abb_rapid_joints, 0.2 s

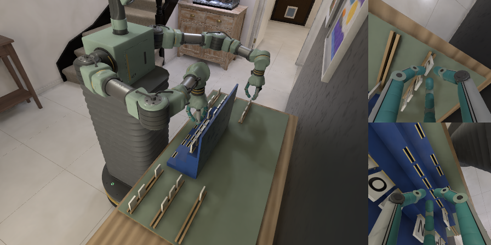R joints 91 18 -89 111 -130 110 117, 437 -16 165, 9 1 -100, -51 86 -4, 20, tips 0 -17 146, 16 9 147, -16 9 147. L joints 81 48 -86 60 -124 98 41, 599 440 87, 5 -1 -100, 51 86 2, 20, tips 0 18 147, 16 -9 147, -15 -9 146. Torso joints 369. Base. Camera 704 -700 804, -33 67 -67, 88 48 4
T_ROB_R: MoveAbsJ [90.8,17.6,-89.1,111.0,-129.8,110.4,117.0], vmax, fine, tool0;
T_ROB_R: g_MoveTo 19.7;
T_ROB_R: Set_thumb [0.0,-17.3,146.0];
T_ROB_R: Set_index [16.0,8.9,146.9];
T_ROB_R: Set_middle [-15.6,8.6,146.8];
T_ROB_L: MoveAbsJ [81.0,47.9,-85.5,59.7,-124.4,98.2,41.2], vmax, fine, tool0;
T_ROB_L: g_MoveTo 19.9;
T_ROB_L: Set_thumb [0.0,17.9,146.8];
T_ROB_L: Set_index [15.5,-9.3,146.5];
T_ROB_L: Set_middle [-15.3,-9.0,146.5];
Set_torso [368.6];
Set_base [0.0,0.0,0.0];

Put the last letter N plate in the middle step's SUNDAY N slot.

T_ROB_R: MoveAbsJ [90.4,29.3,-89.7,118.4,-129.3,109.2,113.7], vmax, fine, tool0;
T_ROB_R: g_MoveTo 19.6;
T_ROB_R: Set_thumb [0.0,-17.3,146.1];
T_ROB_R: Set_index [16.0,8.8,146.9];
T_ROB_R: Set_middle [-15.6,8.2,146.0];
T_ROB_L: g_MoveTo 20.3;
T_ROB_L: Set_thumb [0.0,17.9,146.9];
T_ROB_L: Set_index [15.7,-9.3,146.5];
T_ROB_L: Set_middle [-15.4,-9.2,146.4];
Set_base [0.1,-0.1,0.0];
